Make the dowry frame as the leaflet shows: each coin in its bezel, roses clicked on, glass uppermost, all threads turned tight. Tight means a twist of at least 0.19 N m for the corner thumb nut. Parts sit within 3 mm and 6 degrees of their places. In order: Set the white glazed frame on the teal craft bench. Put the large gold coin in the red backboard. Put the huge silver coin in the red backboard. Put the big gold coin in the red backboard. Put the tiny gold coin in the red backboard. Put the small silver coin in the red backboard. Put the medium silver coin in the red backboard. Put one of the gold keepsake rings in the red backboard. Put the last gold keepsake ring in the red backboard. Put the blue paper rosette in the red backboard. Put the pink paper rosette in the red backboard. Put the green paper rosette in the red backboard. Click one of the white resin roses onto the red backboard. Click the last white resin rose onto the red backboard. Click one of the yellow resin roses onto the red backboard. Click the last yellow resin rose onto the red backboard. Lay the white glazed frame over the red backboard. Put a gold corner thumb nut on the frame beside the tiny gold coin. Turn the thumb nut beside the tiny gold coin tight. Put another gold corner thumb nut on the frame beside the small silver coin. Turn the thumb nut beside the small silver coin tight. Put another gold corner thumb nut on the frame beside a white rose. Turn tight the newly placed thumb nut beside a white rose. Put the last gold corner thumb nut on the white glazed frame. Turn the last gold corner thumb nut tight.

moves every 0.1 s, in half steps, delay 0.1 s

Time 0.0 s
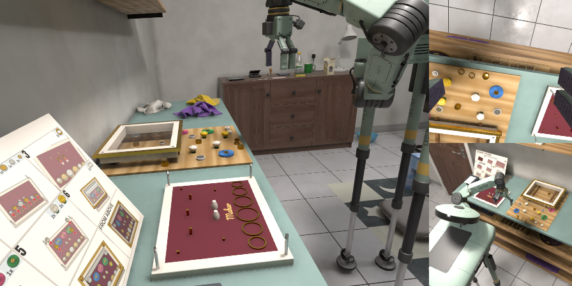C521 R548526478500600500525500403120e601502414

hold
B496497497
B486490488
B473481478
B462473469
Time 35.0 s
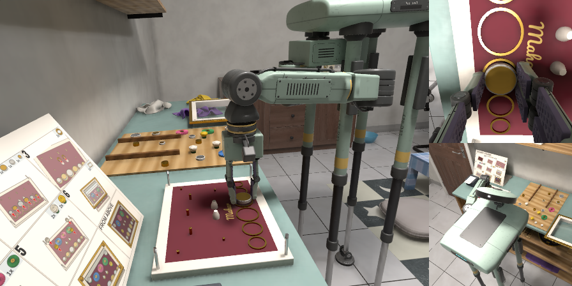C521 R512588392500600500400500491037e596537423

R500506500
hold
hold
R500500500
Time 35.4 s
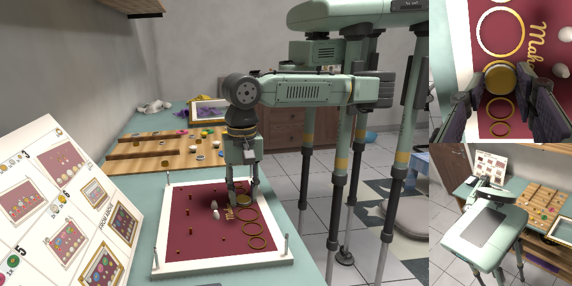C521 R512589392500600500400500491037e596537423

hold
hold
R500500500500500500511
hold
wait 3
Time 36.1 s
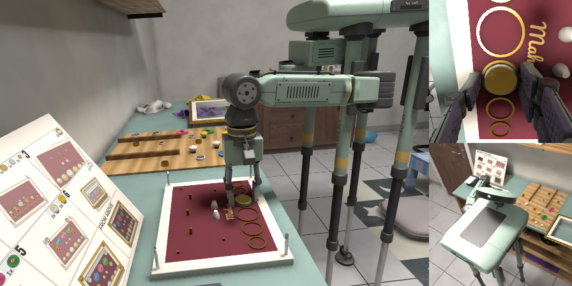C521 R512589392500600500400500491048e596537423

hold
R500494500
R500482500
R498460502
R495436507e493464505
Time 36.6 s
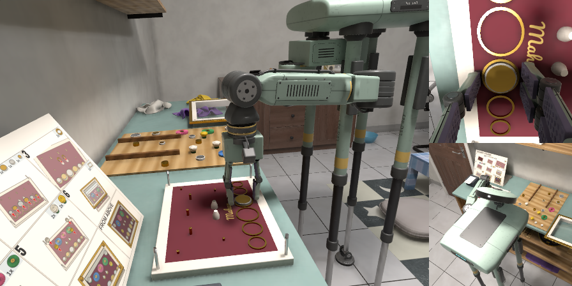C521 R512587392500600500400500491048e596537423

R483424523500500500508e485456505
R469432545e477460504
R452452566e469468502
R439474580e460478498
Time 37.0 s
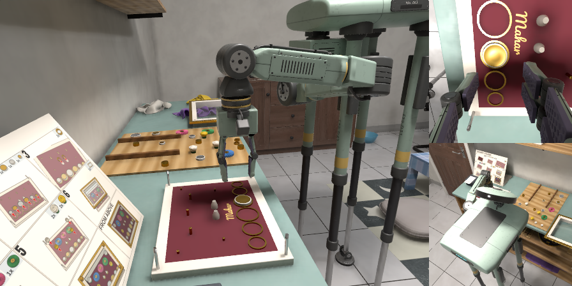C521 R508573397500600500400500491056e593529424

R436492585e454488495
R436500587e450490496
R436502587e447488498
R436502587e443488499
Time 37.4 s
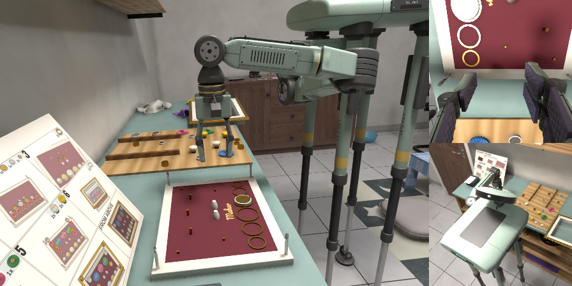C521 R495570415500600499400500491056e583525423

R436500587e438486502
R436500587
R436498587
R436500587e427490510
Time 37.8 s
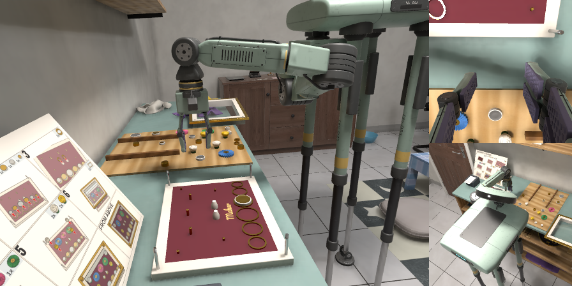C521 R481570434500600499400500491056e569522424

R438500587e425486516
R438500585e425488520
R435500589e420492525
R436500587e419494529
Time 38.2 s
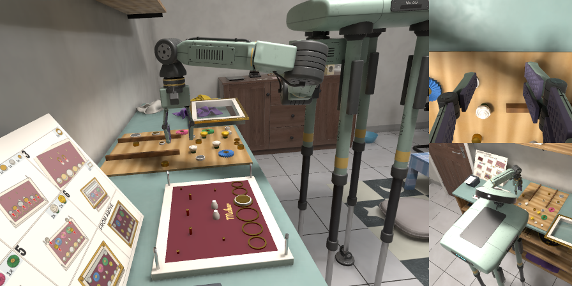C521 R467570453500600499400500491056e553519427

R436500587e418492534
R436500585e419494539
R433500589e418498545
R436500585e421500547
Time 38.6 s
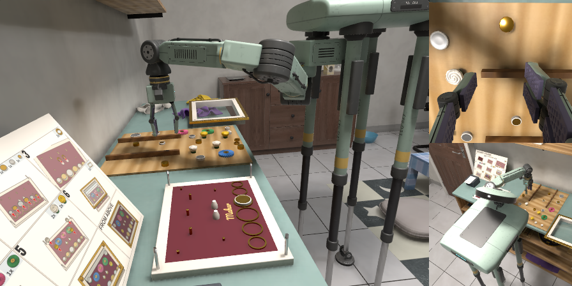C521 R453570472500600500400500491056e534518435

R436500585e422500554
R436500587e425502558
R435500589e428504565
R436500587e429506571
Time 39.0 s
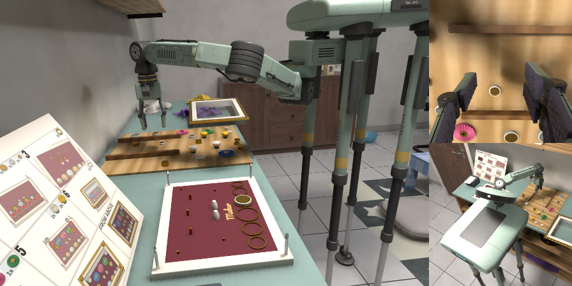C521 R439570491501600500400501491056e517518447

R436500585e434508574
R436500585e437508581
R436500587e441510588
R435500589e444514597
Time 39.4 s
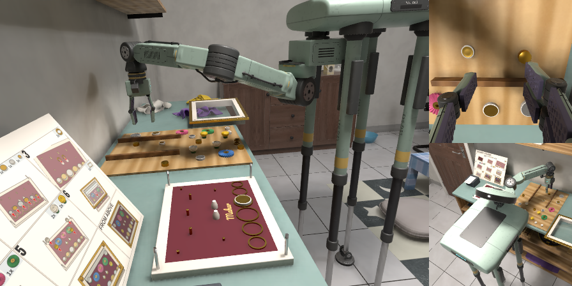C521 R425570510501600500400501491056e501519464

R436506583e449518600
R442516576e458522598
R453528560
R470540539
